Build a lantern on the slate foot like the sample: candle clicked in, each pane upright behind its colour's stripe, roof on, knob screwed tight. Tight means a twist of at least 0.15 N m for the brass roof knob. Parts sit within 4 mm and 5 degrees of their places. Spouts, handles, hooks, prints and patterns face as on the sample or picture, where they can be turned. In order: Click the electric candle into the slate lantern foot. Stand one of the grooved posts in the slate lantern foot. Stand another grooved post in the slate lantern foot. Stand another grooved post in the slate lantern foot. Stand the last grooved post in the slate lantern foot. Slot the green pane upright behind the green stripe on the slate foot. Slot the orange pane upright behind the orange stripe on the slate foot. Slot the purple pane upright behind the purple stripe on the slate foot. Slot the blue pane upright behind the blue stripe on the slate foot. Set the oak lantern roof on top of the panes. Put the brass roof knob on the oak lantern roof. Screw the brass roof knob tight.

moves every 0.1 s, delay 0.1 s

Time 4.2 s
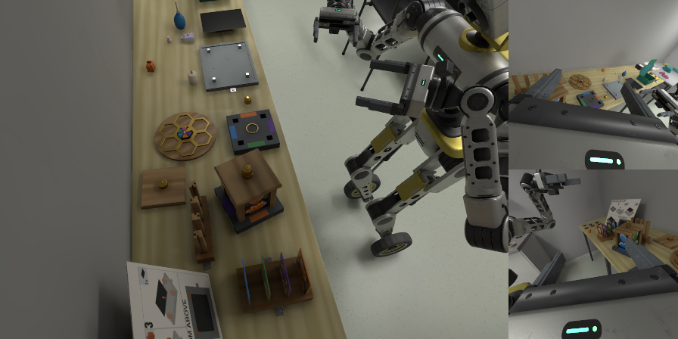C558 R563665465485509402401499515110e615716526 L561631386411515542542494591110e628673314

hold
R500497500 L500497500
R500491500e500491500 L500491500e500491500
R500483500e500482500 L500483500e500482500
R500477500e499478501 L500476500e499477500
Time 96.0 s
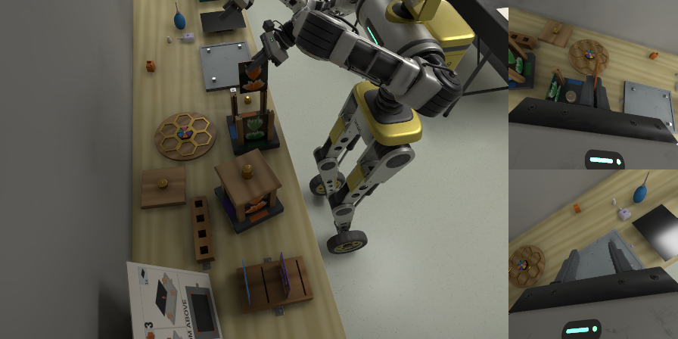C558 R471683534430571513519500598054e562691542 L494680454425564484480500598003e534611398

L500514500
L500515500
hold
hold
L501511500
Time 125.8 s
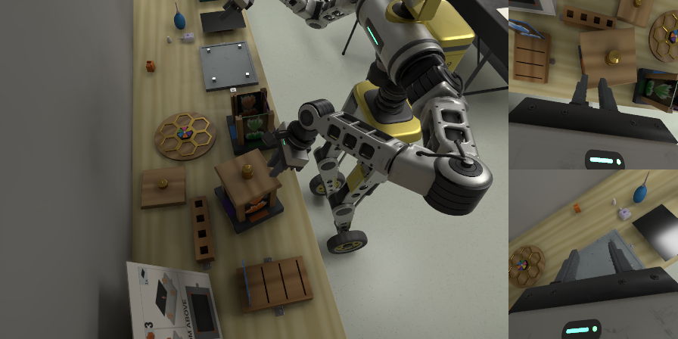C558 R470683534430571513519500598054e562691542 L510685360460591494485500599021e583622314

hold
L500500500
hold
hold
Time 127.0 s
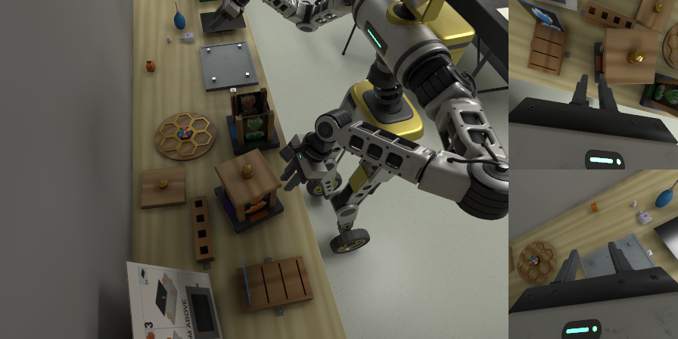C558 R461683520429570506510500600054e551691537 L517684351460591489475500597021e594622312

B543499486
B550499484
B551499484
B544500486
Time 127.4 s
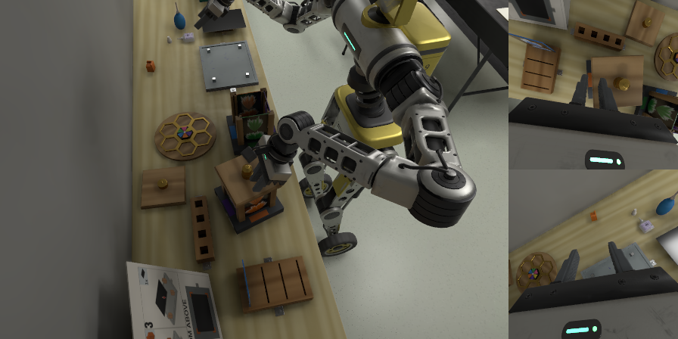C558 R442683522430571510515500599054e535691535 L489685350460591492480500598021e568622308

B531500490
B514500495
hold
hold
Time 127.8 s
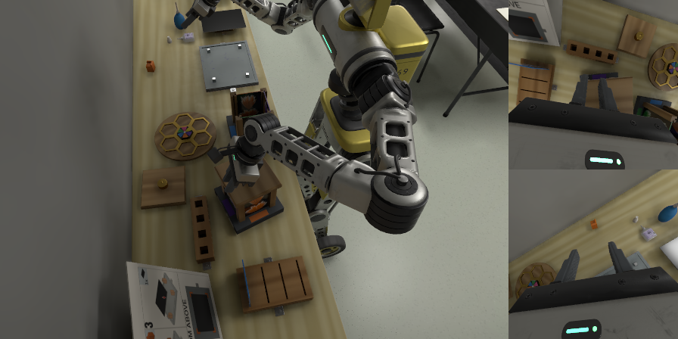C558 R437683523430571511516500599054e529691534 L482685350460591492481500598021e557622306

hold
hold
hold
hold
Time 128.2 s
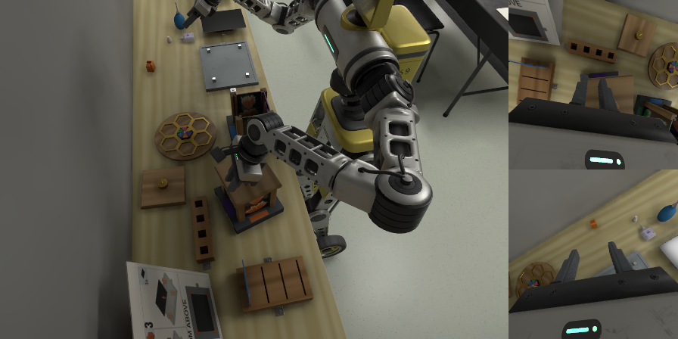C558 R438683523430571511516500599054e529691534 L483685350460591492481500598021e558622307

L503500499500503500512
L506500497500506500500
L512500495500510500500
L516500493500514500500
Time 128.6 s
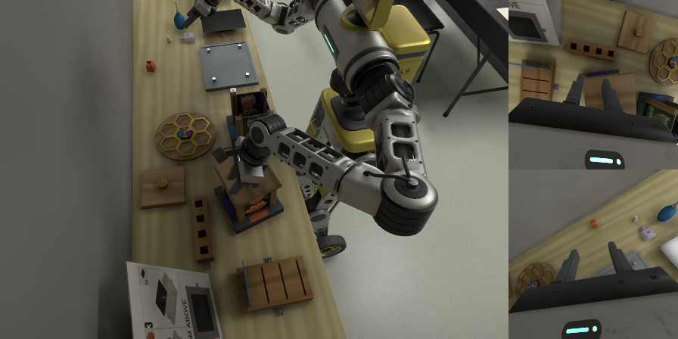C558 R438683523430571511516500599054e529691534 L486685349459591495490500599033e563625305

L519500491500517500500
L520500490500518500500
L521500491500519500500
L521500491500519500500
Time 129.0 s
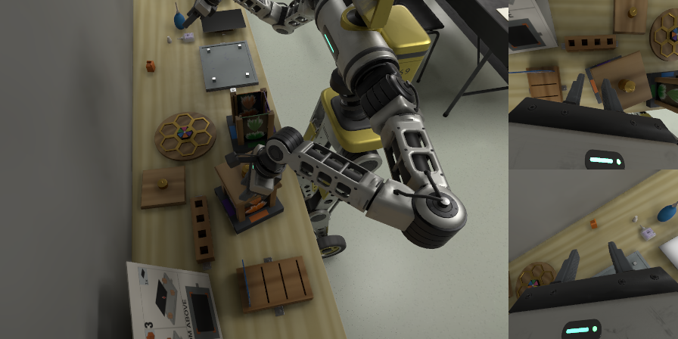C558 R438683523430571511516500599054e529691534 L496685344460591508520500598033e578634303

L521500490500518500500
L520501490500518500500
L517502488500519500500
L514504486500519499500
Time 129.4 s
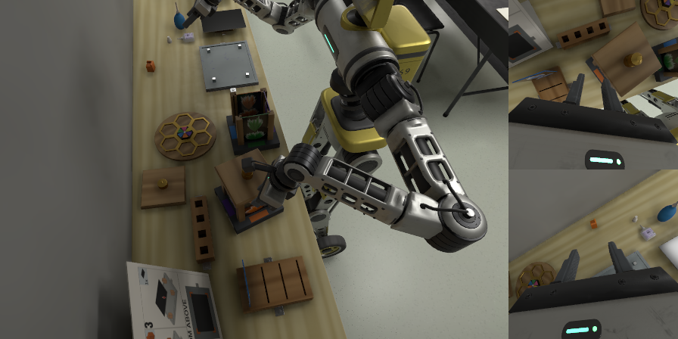C558 R438683523430571511516500599054e529691534 L503685340462591518543500590033e590643305

L509507482499519499500
L504509479499519500500
L500511475500519500500
L496513472500518500500
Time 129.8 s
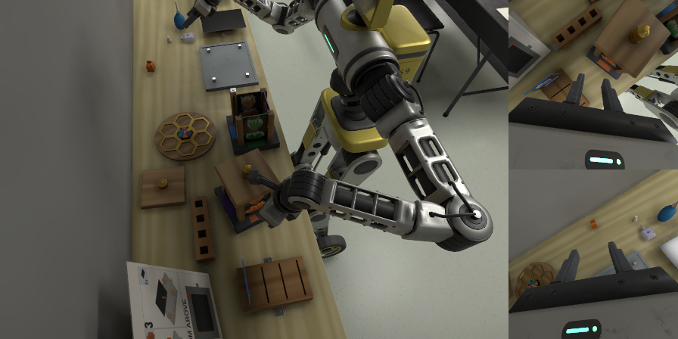C558 R438683523430571511516500599054e529691534 L505689331469591527567500575033e593645305

L492515470499518500500
L489516468499519500500
L489517467500519500500
L488517467500518500500
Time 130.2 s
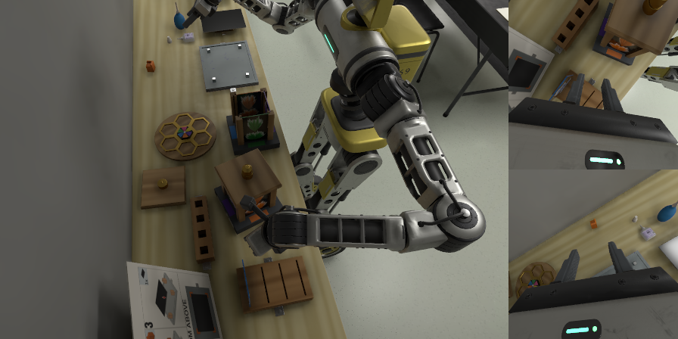C558 R438683523430571511516500599054e529691534 L501695317478591535585500553033e584639303

L488517467499518500500
L489516467499519501500e465492498
L490517469500518501500e463496500
L490520474500515500500e463500502
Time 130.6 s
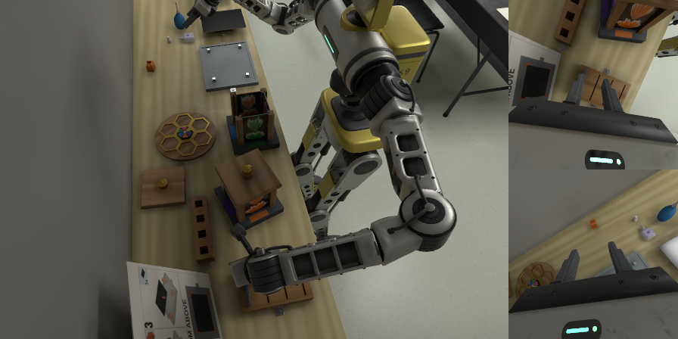C558 R438683523430571511516500599054e529691534 L496703303488591540596500529033e569635303

L492526485499510500500e470503503
L495531496499506500500
L498528501
L500524501
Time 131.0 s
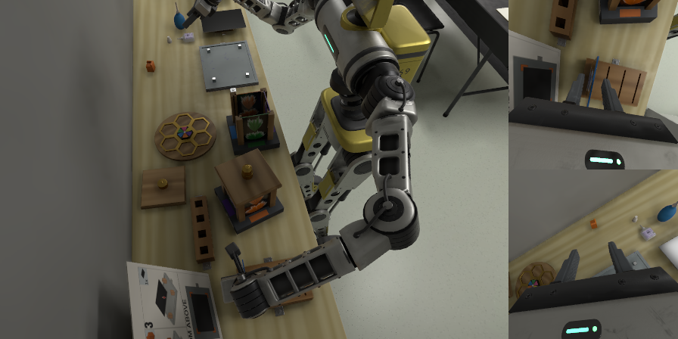C558 R438683523430571511516500599054e529691534 L493715300493591540598499518033e558638304

L500519500
L500514500
L500508500
hold
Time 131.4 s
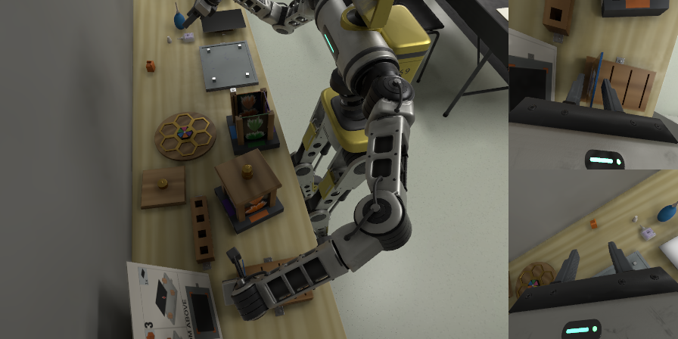C558 R438683523430571511516500599054e529691534 L493721300493591540598500518033e556640305

hold
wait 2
L500500500500500500468
hold
hold
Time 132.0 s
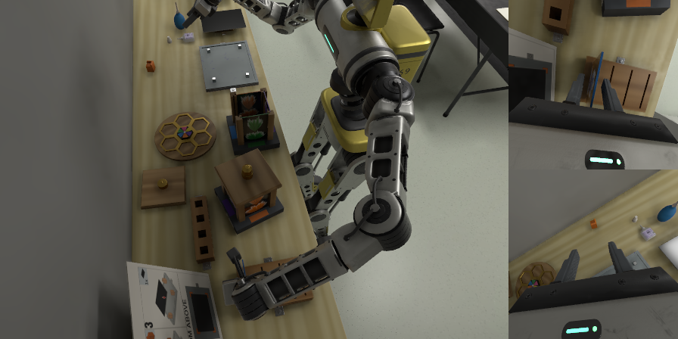C558 R438683523430571511516500599054e529691534 L493721300493591540598500518015e556640305

hold
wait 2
L500496500
L500489500
L500476501
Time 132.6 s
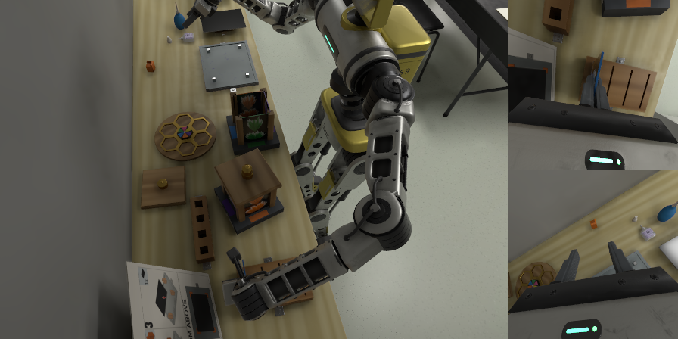C558 R438683523430571511516500599054e529691534 L493720300493591540598500518002e557639305

L500462502
L500454509
L499453519
L498455526
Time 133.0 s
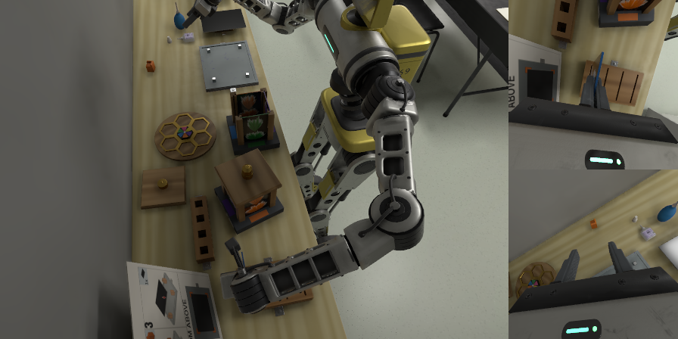C558 R438683523430571511516500599054e529691534 L493704303492591540598500519002e564635304

L498455530
L498456531e508491500
L498456531e505489501
L498457531
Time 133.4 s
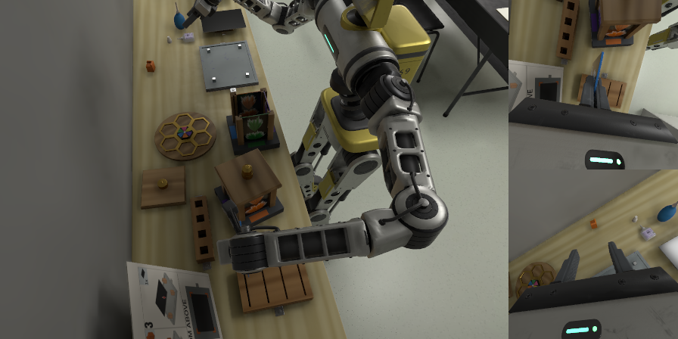C558 R438683523430571511516500599054e529690534 L492684316492592540598500519002e568631303

L498457532
L498459534
L498464538
L497470544
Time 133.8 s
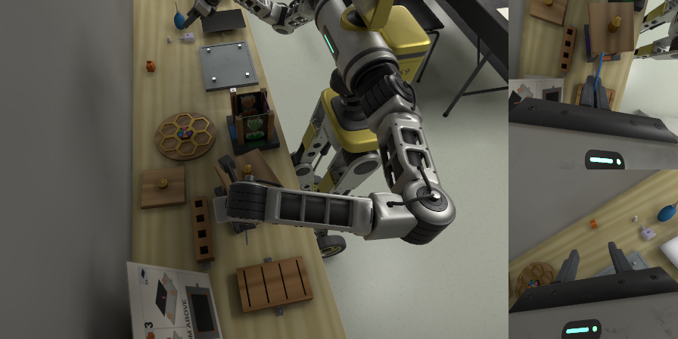C558 R438683523430571511516500599054e529691534 L492666331493591540598500519002e567627304

L496477548e489484504
L496485551
L497492552500499500500
L497497553
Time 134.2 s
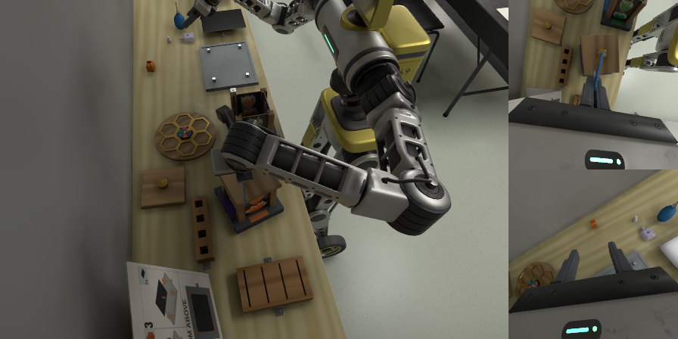C558 R438683523430571511516500599054e529691534 L491657355492592539598500519002e561620306

L497499553
L496500553e477483511
L496500553e475481514
L497500554e472481517
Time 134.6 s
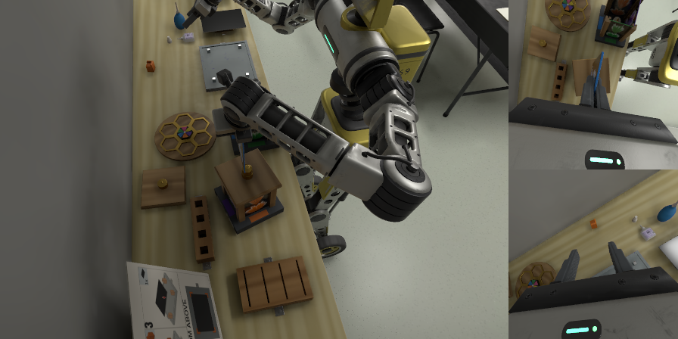C558 R438683523430571511516500599054e529691534 L490657375492592539598500519002e550613312

L497501554e471482519
L496504553e469483523
L496506552e469484526
L496509552e468486529
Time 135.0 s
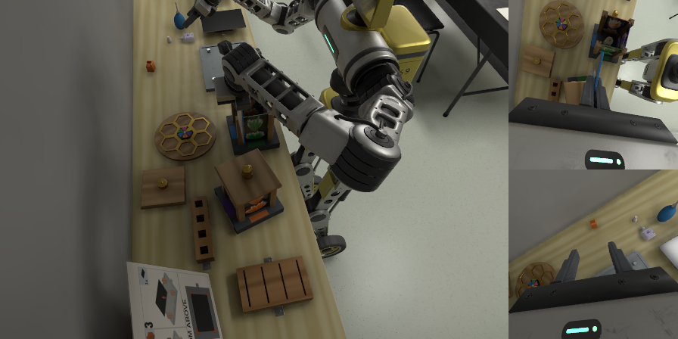C558 R438683523430571511516500599054e529691534 L489658399493592539598500519002e537605322

L496512552501499501500e468488533
L496515551e469490536
L496518550e470493539
L496520548e471497540
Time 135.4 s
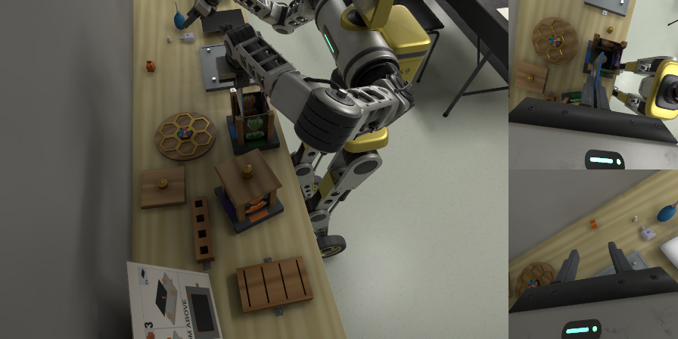C558 R438683523430571511516500599054e529691534 L489664421492591540598500520002e523600338

L496520545e474499540
L496518536e480501534
L497516522e487503522
L498512509e494503511
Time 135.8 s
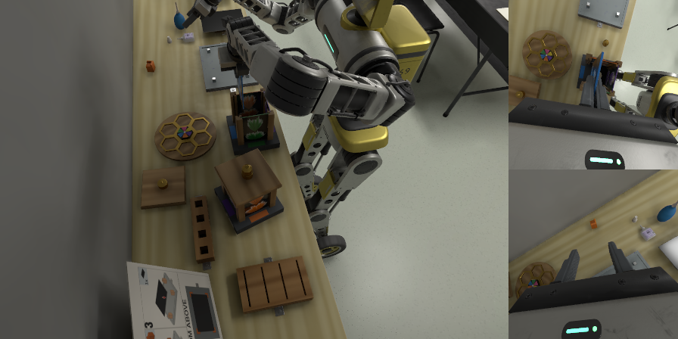C558 R438683523430571511516500599054e529690534 L488672439492591540598500520002e515601353

L499505502
hold
hold
hold
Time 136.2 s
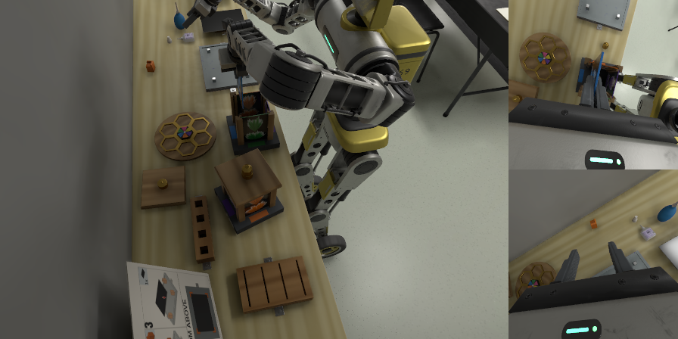C558 R438683523430571511516500599054e529691534 L488674440491591540598500520002e514601353

hold
L495505499
L491511498
L490516498
L492517498
